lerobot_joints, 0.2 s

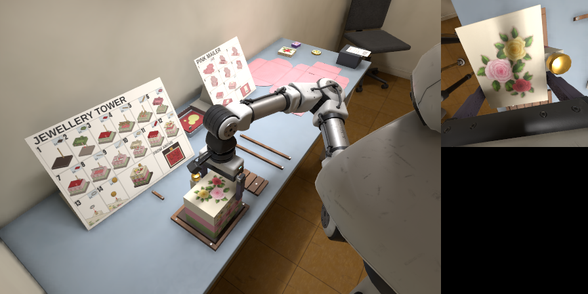R joints 40 99 -71 133 111 -97 -16, 521 156 914, -2 -1 -100, 92 38 -2, 110. Torso joints 531. Base. Camera 112 413 1525, 62 -38 -69, -51 -86 1
{"j1.pos": 39.6, "j2.pos": 99.3, "j3.pos": -70.9, "j4.pos": 133.3, "j5.pos": 111.3, "j6.pos": -97.3, "j7.pos": -15.9, "grip.pos": 100, "t1.pos": 531.3, "forward.pos": 0.0, "left.pos": 0.0, "turn_left.pos": 0.0}

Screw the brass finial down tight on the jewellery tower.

{"j1.pos": 39.4, "j2.pos": 100.3, "j3.pos": -68.5, "j4.pos": 132.2, "j5.pos": 113.5, "j6.pos": -98.6, "j7.pos": -16.0, "grip.pos": 100, "t1.pos": 531.3, "forward.pos": -0.2, "left.pos": -0.2, "turn_left.pos": 0.0}
